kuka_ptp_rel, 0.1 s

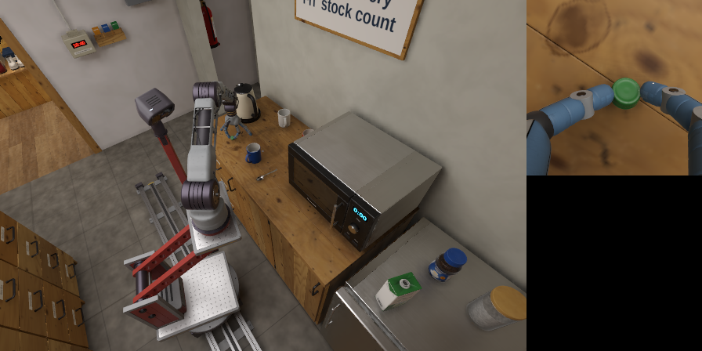R joints -66 54 77 2 55 -76, 500 595 916, -7 -9 -99, -78 63 -1, 22, tips 18 -7 144, 18 30 148, -18 102 129, -18 -101 129. Torso joints 487. Base. Camera 338 -694 1978, 15 64 -75, 94 -33 -9

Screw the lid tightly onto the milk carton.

PTP_REL {A1 -0.01, A2 0.28, A3 -0.05, A4 0.01, A5 -0.23, A6 0.00}
GRIP(6.7)
